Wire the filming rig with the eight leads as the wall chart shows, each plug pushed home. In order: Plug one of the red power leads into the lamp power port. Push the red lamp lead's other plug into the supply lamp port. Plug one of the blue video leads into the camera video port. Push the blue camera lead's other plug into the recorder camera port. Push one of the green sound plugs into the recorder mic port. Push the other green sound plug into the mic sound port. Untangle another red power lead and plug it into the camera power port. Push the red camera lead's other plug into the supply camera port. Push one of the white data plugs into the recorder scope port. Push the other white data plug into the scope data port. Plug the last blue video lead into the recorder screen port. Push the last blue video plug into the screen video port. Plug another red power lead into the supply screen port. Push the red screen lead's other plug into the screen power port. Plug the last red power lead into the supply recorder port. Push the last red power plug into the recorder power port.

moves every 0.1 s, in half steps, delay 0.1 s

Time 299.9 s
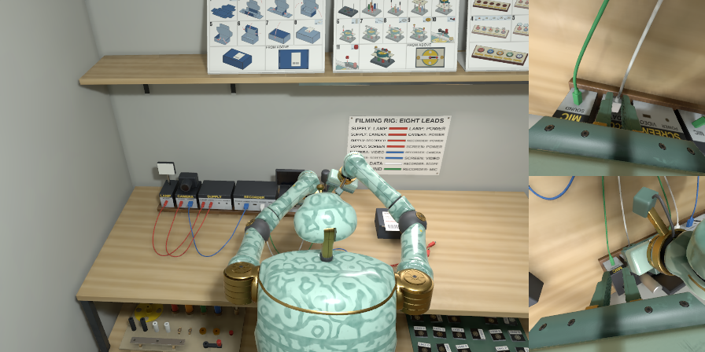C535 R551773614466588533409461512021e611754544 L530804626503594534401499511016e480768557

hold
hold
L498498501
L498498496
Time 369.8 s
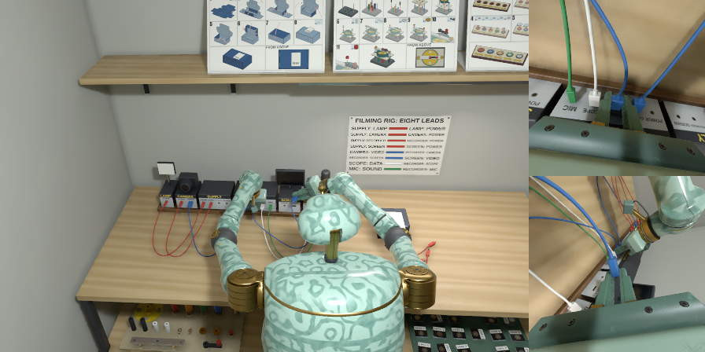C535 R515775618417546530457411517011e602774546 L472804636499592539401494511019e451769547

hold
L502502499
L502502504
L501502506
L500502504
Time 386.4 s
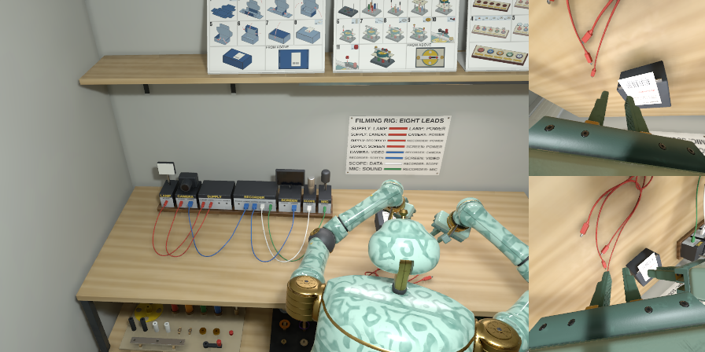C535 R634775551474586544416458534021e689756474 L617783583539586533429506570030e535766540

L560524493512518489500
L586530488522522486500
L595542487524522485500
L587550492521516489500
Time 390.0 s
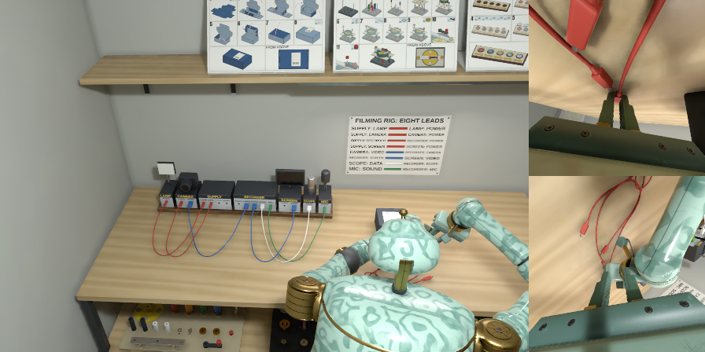C535 R634775551474586543417457535039e689756474 L648814584556574537446499584011e554778528

R489494506492512511500 L417426459487494498500e411518537
R488496507492512511500 L396424449486492496500e396516535
R489496506494508510500 L391434445485492497500
R506504511496512505500 L391428436484496491500
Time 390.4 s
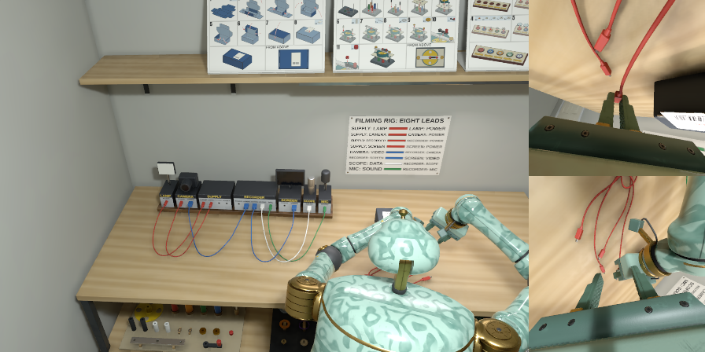C535 R630773552469586540423452542051e687755476 L633801577554576536440505580011e538781534

R509518513493512504500 L384422428485500485500
R492500506496508505500 L377446439483494493500
R495496503496508505500 L382450441482494496500
R496496502498506505500 L386452439482494496500
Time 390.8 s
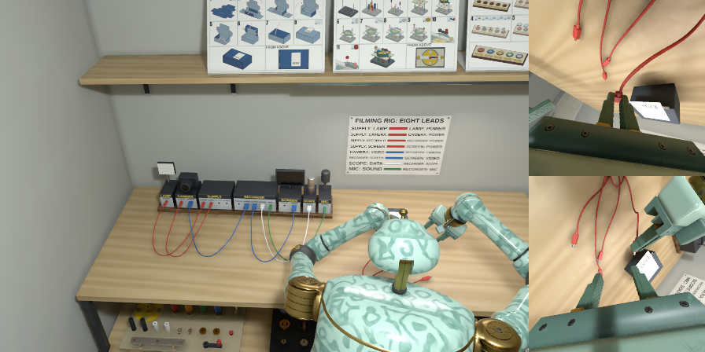C535 R630774554467586539428450548050e687755477 L609788564558576531437518576011e516782537

R495496503498506505500 L382452441483494493500
R495496503498506505500 L383448442483494493500
R495496503497504506500 L384440444484494491500
R495496503497504506500 L388430449485496485500
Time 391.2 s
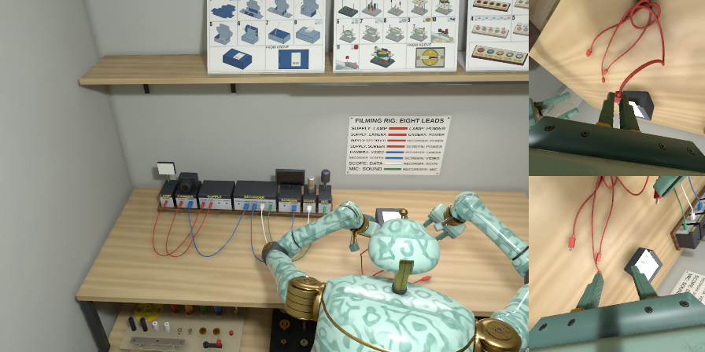C535 R629773555465585539432448552050e686755478 L585778552560576525434529570011e491776536

R493496504497506506500 L394422455485498481500e385460446
R493496504499506507500 L402408462487500475500e396462438
R496496505499506507500 L413396469488502473500
R496496505498506508500 L427380482489502467500
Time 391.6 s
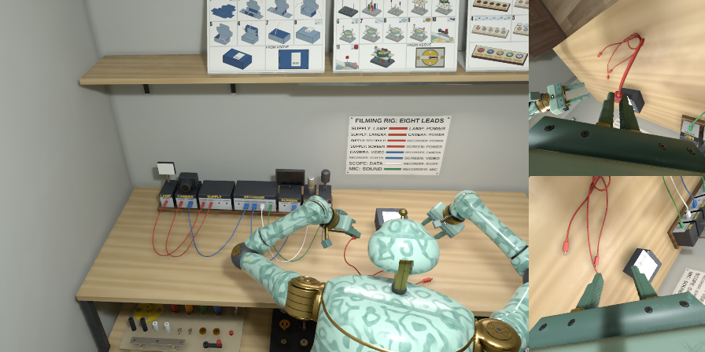C535 R628773556462584539437446556050e686755478 L562762543570569520437544564011e467767525

R494496506498506508500 L443370494491504462500e455474458
R492498506498506508500 L460360510491504457500e487484489
R494498506498506508500 L476354522490504456500e515488519
R494496506499506507500 L494354531491502457500e539484543
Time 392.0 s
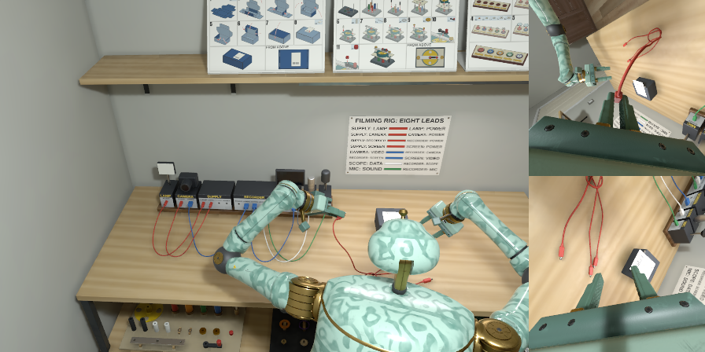C535 R627772557459583539443444560050e685755479 L550735541585550515452563561011e456761517

R494496506499506507500 L506354537489500458500e555478557
R495496503499506507500 L519356544487500459500
R495498503499504507500 L527358551485498460500
R495496503501504506500 L531360554483496464500
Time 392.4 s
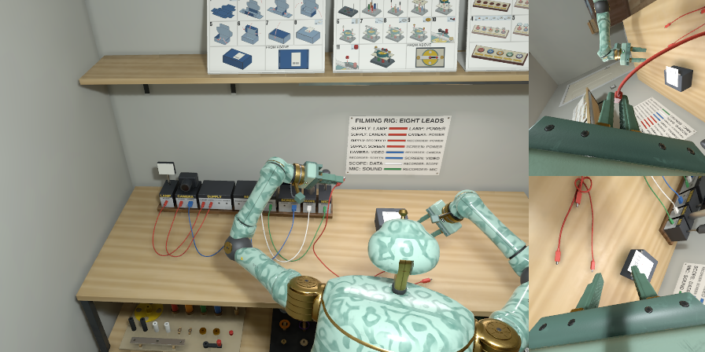C535 R625772558456581540449441563050e685756479 L550706549596525511473579556011e467756527

R495494503499504507500 L531360549479496466500
R495494503499506507500 L528362544479494468500
R494496506499506507500 L524360541476492472500
R492496506499506507500 L519356535473492476500
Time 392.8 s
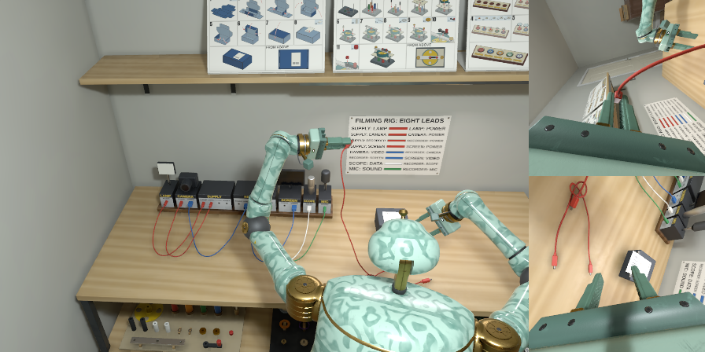C535 R624771559454579541454439565050e684756479 L557678560599504511492590543011e482742536

R492494506500506509500 L512356523473492478500
R490494507501508511500 L498356501474490482500
R490494507502508512500 L484364479475490486500
R489494506501508511500 L467390456481492490500
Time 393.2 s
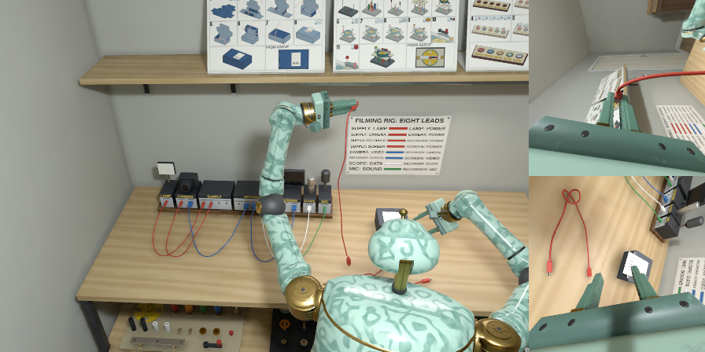C535 R623770561450576543461437567050e684757480 L559648565598492516503597525011e494721535

R492494506501506511500 L462418441486496491500
R492494506502504508500 L465452448493498495500
L477474465496500497500
R498498501501502502500 L489490483499500498500
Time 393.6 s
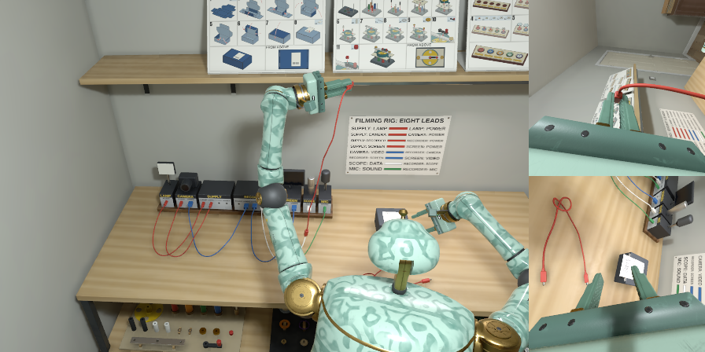C535 R621769563447571546469433568050e684759480 L552631556597489521508599515011e494707528

hold
hold
hold
L500498496
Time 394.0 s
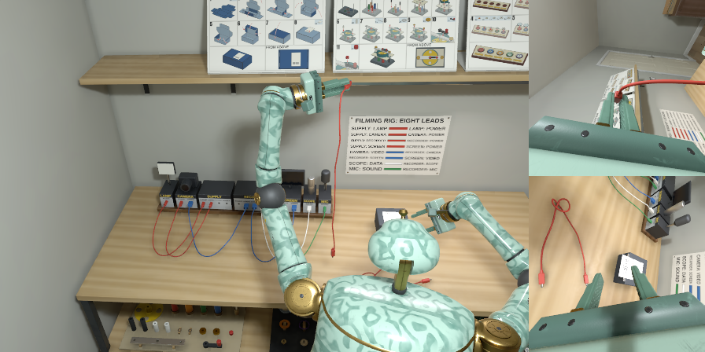C535 R621769563447571546470433568050e684759480 L551630554597488521509599514011e493706527

hold
L499498498
hold
hold
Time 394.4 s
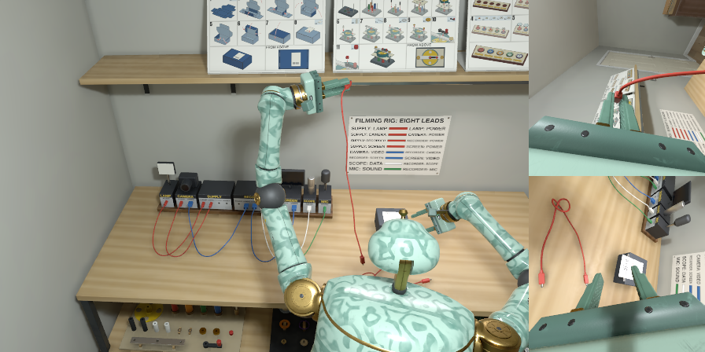C535 R621769563447571546470433568050e684759480 L551630554597488521509599514011e493706527

hold
hold
hold
hold
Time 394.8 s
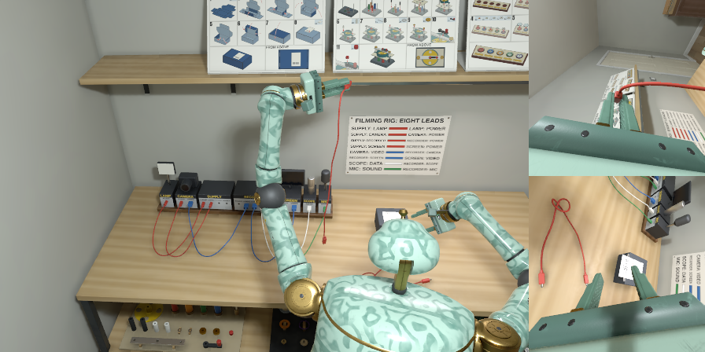C535 R621769563447571546470433568050e684759480 L551630554597488521509599514011e493706527

hold
hold
hold
hold
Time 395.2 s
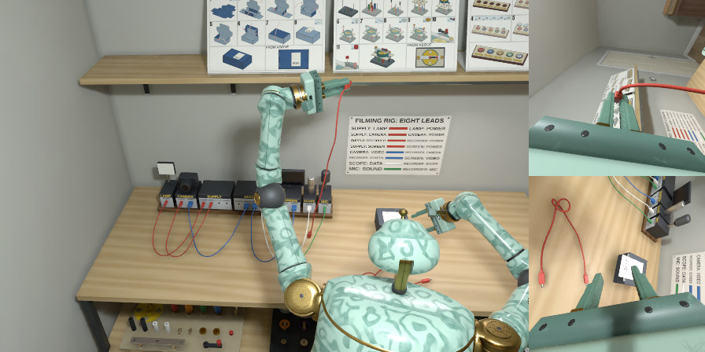C535 R621769563447571546470433568050e684759480 L551630554597488521509599514011e493706527

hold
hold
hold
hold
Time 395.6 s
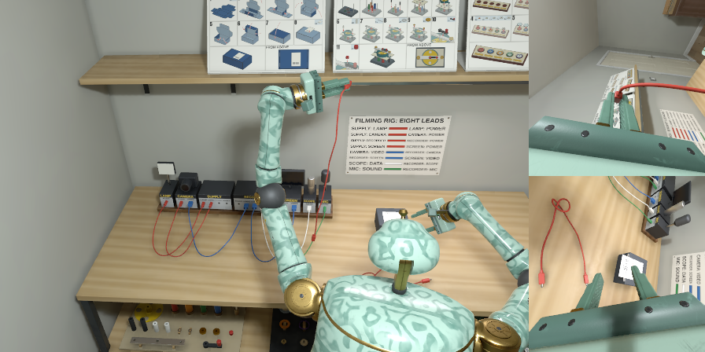C535 R621769563447571546470433568050e684759480 L551630554597488521509599514011e493706527

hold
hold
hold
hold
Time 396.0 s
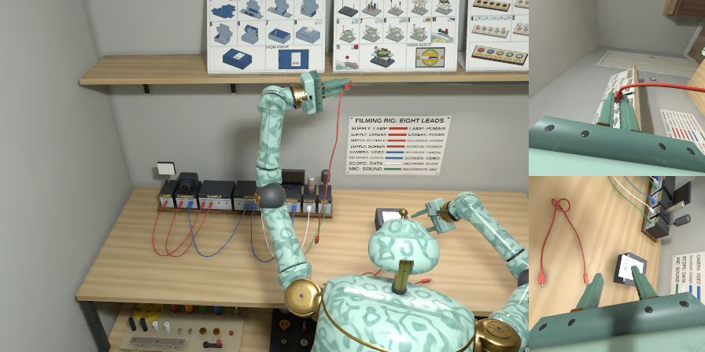C535 R621769563447571546470433568050e684759480 L551630554597488521509599514011e493706527

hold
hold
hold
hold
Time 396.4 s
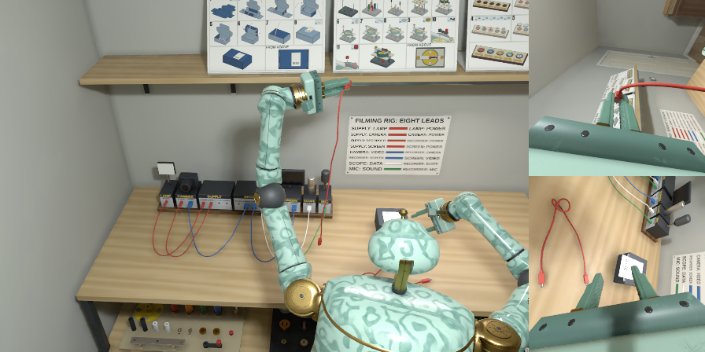C535 R621769563447571546470433568050e684759480 L551630554597488521509599514011e493706527

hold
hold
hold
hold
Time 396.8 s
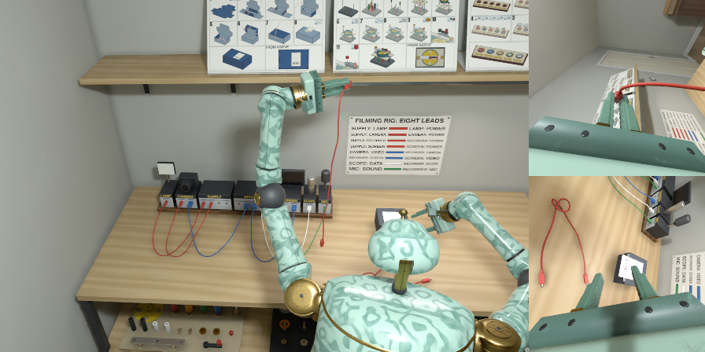C535 R621769563447571546470433568050e684759480 L551630554597488521509599514011e493706527

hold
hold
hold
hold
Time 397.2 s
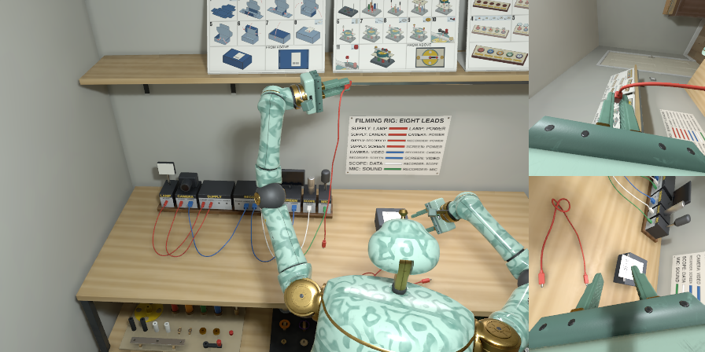C535 R621769563447571546470433568050e684759480 L551630554597488521509599514011e493706527

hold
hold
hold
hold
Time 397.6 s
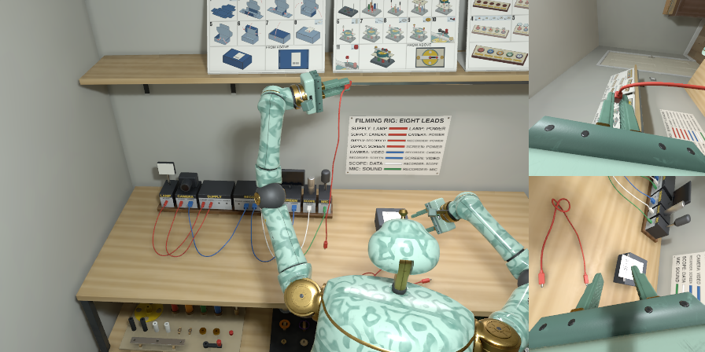C535 R621769563447571546470433568050e684759480 L551630554597488521509599514011e493706527

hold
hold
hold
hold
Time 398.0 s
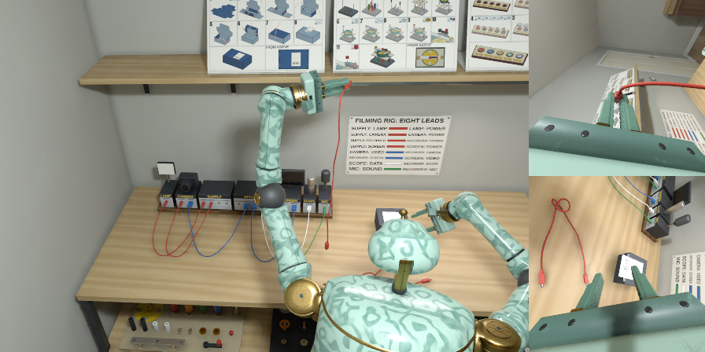C535 R621769563447571546470433568050e684759480 L551630554597488521509599514011e493706527

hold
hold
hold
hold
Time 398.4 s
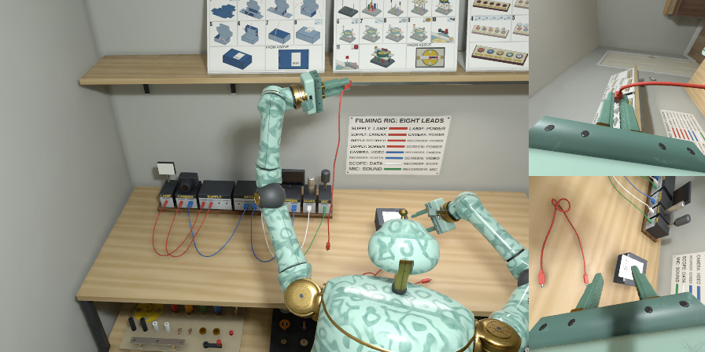C535 R621769563447571546470433568050e684759480 L551630554597488521509599514011e493706527

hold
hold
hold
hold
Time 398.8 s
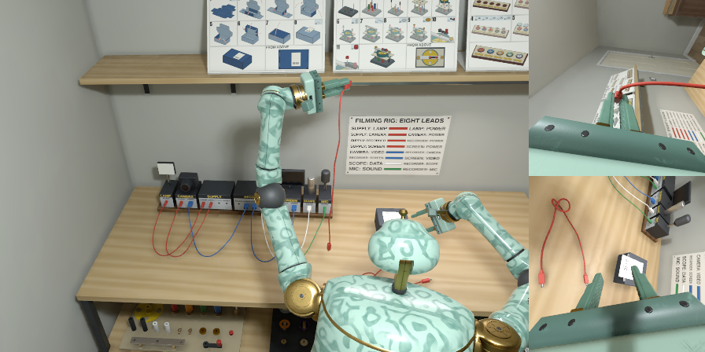C535 R621769563447571546470433568050e684759480 L551630554597488521509599514011e493706527

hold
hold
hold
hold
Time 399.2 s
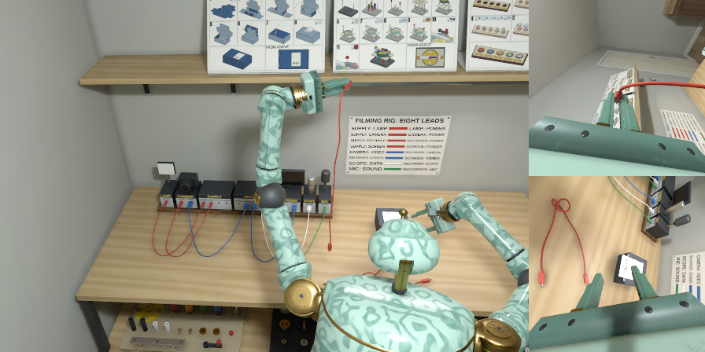C535 R621769563447571546470433568050e684759480 L551630554597488521509599514011e493706527

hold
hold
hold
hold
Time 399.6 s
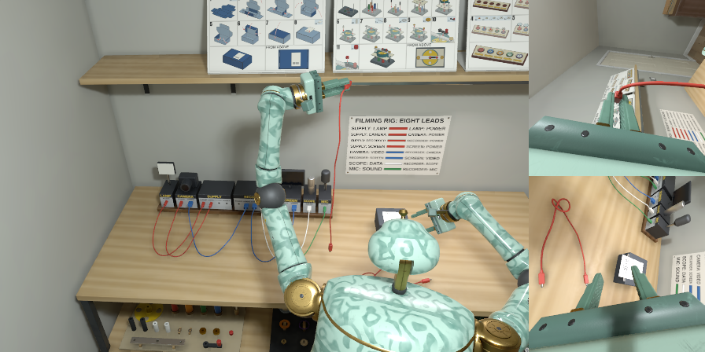C535 R621769563447571546470433568050e684759480 L551630554597488521509599514011e493706527

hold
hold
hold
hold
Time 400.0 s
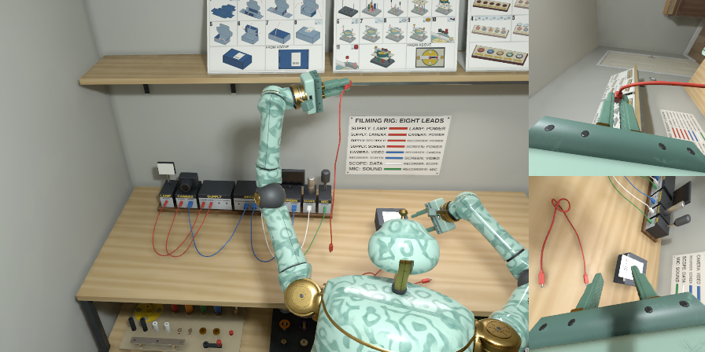C535 R621769563447571546470433568050e684759480 L551630554597488521509599514011e493706527

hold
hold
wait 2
B501501502
B503503508
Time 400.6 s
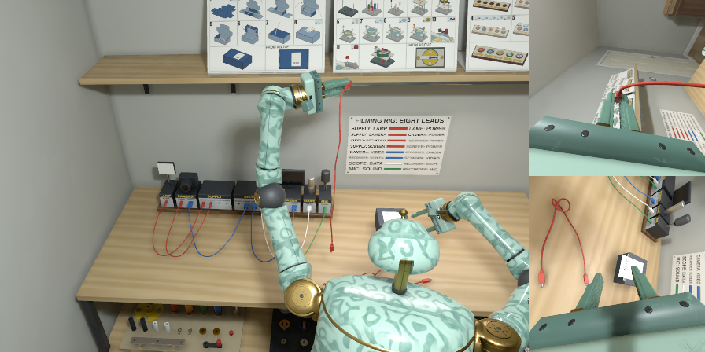C535 R621769563447571546470433568050e684759480 L551630554597488521509599514011e493706527

B506507517
B509512527
B512516535
B514519543
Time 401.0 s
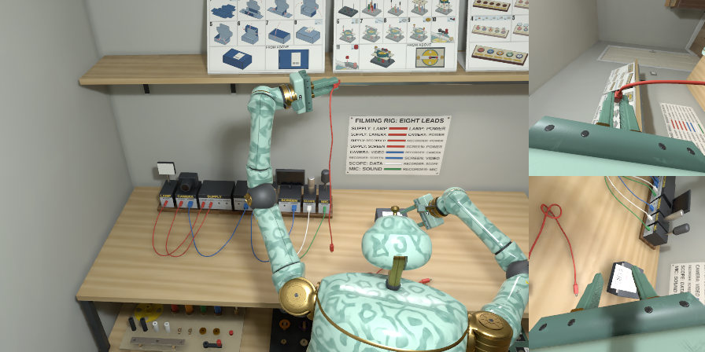C535 R610769570444571543466433566050e679759488 L541630557596488527508599515011e486706527

B516521550
B518523554
B519526558
B519527559
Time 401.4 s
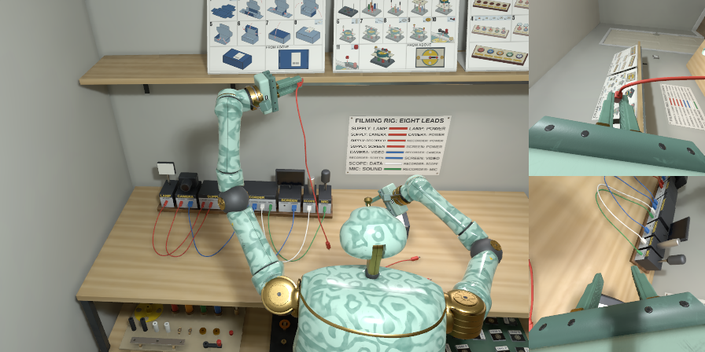C535 R580769585438571534457433560050e661759513 L514630562591488541506599516011e465706524

B519526559
R501498497 B519525557
B518524554
B516522549
